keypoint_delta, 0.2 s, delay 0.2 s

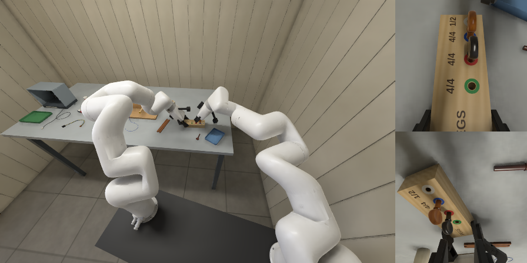R 5 594 684, -48 85 23, -43 0 -90, 28. L -88 674 728, 59 81 -3, -4 0 -100, 55. Camera 706, 0 73 68, 100 0 0

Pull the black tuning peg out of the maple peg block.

R500504500 L509503506491494487514494453
